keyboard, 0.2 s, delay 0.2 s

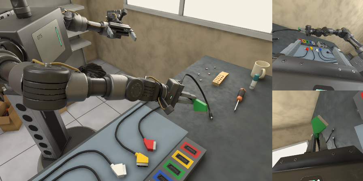R 199 471 538, 90 40 17, -36 91 -22, 13. L -74 338 867, 30 7 -95, -91 -30 -30, 110. Camera 690, -2 61 79, 100 4 0

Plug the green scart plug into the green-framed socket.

R> a21 f21 s36 i5 e1 x13
